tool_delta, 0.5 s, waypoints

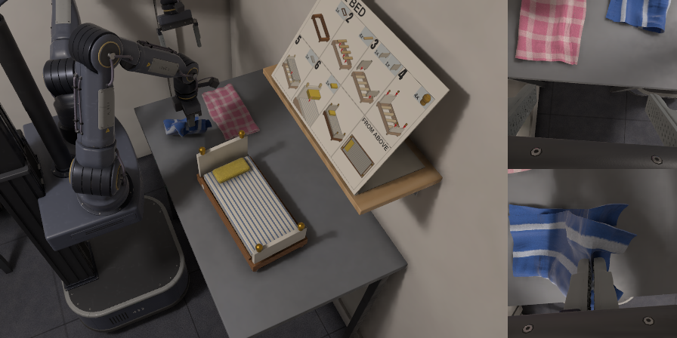R -191 1132 1018, 0 100 0, 41 0 -91, 3. L -239 1084 1320, 19 88 -43, -91 0 -41, 110. Base. Camera 2019, 1 81 59, 100 -1 0

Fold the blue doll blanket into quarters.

R500512439500500500497 L500500500500499500500 B500500500
